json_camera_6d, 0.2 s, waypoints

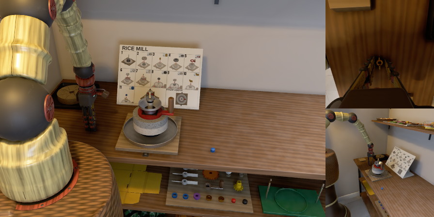R -321 71 1395, -1 84 54, 12 -53 84, 33. Base. Camera 840, 1 -84 -54
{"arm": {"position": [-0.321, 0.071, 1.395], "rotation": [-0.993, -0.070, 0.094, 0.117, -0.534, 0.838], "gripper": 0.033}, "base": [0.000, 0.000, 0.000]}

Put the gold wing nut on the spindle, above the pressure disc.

{"arm": {"position": [-0.321, 0.072, 1.396], "rotation": [-0.993, -0.073, 0.091, 0.116, -0.533, 0.838], "gripper": 0.001}, "base": [0.001, 0.000, 0.000]}
